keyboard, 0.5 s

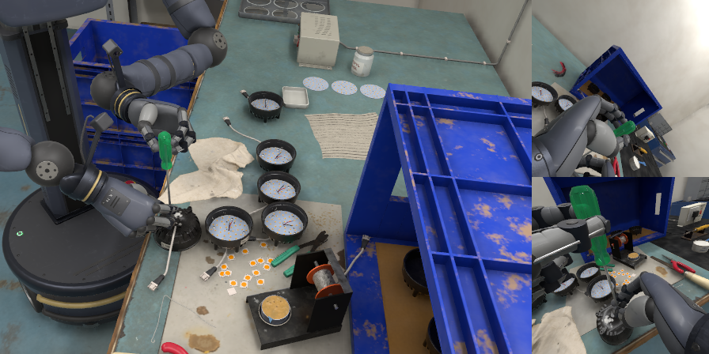R -120 661 621, 49 71 51, 72 1 -70, 0, tips 15 40 124, 24 51 125, 6 52 125, -10 43 56, -22 42 51. L -118 507 626, 16 -2 -99, -99 2 -16, 14, tips 14 -30 124, 24 -60 125, 6 -60 124, -10 -43 56, -22 -42 51. Camera 743, 6 67 74, 100 -9 0

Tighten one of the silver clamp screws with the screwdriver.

R> f1 thumb -1 -8 3 index 2 5 1 middle 0 4 1 L> d1 f5 w1 x14
